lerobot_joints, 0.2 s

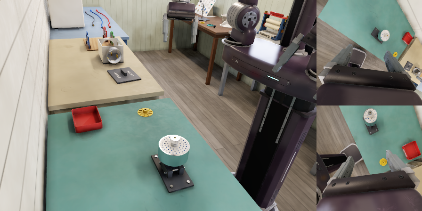R joints 21 3 3 132 37 45 65, 364 -205 379, 21 38 -90, 91 -41 4, 94. L joints 26 -9 3 140 36 36 146, 346 236 404, 39 -18 -90, 26 -92 30, 94. Torso joints 823. Base. Camera 882 487 620, -46 -72 -52, -86 51 6
{"right_j1.pos": 21.4, "right_j2.pos": 3.3, "right_j3.pos": 2.7, "right_j4.pos": 131.6, "right_j5.pos": 37.5, "right_j6.pos": 45.1, "right_j7.pos": 64.8, "right_grip.pos": 100, "left_j1.pos": 25.6, "left_j2.pos": -9.3, "left_j3.pos": 2.5, "left_j4.pos": 139.6, "left_j5.pos": 35.6, "left_j6.pos": 35.6, "left_j7.pos": 146.2, "left_grip.pos": 100, "t1.pos": 823.4, "forward.pos": 0.0, "left.pos": 0.0, "turn_left.pos": 0.0}

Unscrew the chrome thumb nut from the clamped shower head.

{"right_j1.pos": 21.7, "right_j2.pos": 2.3, "right_j3.pos": 2.7, "right_j4.pos": 132.5, "right_j5.pos": 37.5, "right_j6.pos": 45.2, "right_j7.pos": 64.5, "right_grip.pos": 100, "left_j1.pos": 26.4, "left_j2.pos": -10.2, "left_j3.pos": 2.4, "left_j4.pos": 140.3, "left_j5.pos": 35.7, "left_j6.pos": 36.1, "left_j7.pos": 145.5, "left_grip.pos": 100, "t1.pos": 823.5, "forward.pos": 26.8, "left.pos": -8.8, "turn_left.pos": 1.0}
